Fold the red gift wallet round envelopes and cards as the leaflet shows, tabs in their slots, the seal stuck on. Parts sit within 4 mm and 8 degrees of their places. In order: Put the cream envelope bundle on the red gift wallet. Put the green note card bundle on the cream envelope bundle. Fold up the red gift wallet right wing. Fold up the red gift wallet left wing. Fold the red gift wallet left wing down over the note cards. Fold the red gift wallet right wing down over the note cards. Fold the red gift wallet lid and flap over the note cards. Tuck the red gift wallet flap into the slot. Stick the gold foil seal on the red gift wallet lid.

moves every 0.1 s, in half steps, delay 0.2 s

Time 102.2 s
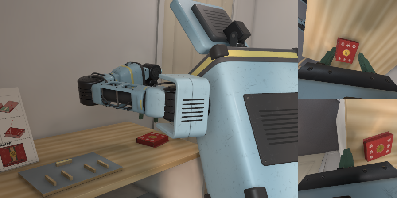C511 R537599601486597480446475420000e620550598 L500583566500600501417500556069e447542512

hold
L500500500
hold
hold
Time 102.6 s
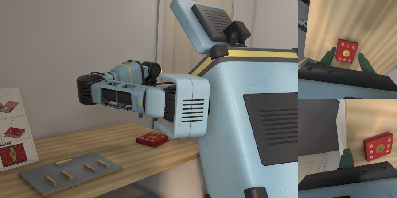C511 R537599601486597480446475420000e620550598 L499582565500600500417500556069e446541511

hold
hold
hold
hold
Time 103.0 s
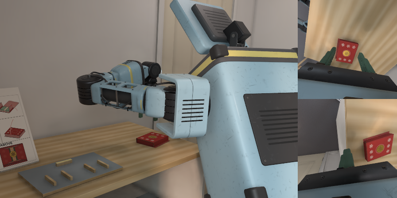C511 R537599601486597480446475420000e620550598 L499582565500600500417500556069e446541511

done
